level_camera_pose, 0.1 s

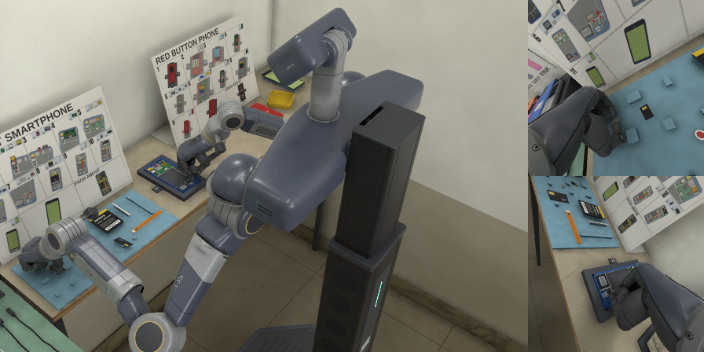R -173 1049 1240, 0 100 0, -100 0 -4, 0, tips 21 44 80, 17 47 124, 6 44 74, -10 40 66, -22 39 60. L -493 1076 904, -5 100 2, 88 5 -47, 4, tips 17 -33 106, 18 -61 108, 7 -44 75, -10 -40 66, -22 -39 60. Base. Camera 1078, 2 64 77, 100 -4 0
R457762560500600500400500496000t500500500i500500500m500500500r500500500l500500500 L377769476495600502588505453004t500500500i500500500m500500500r500500500l500500500 B500500500

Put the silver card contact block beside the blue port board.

Ri500501500 L377769476495600502588505453000t500495501i500505500l501500500
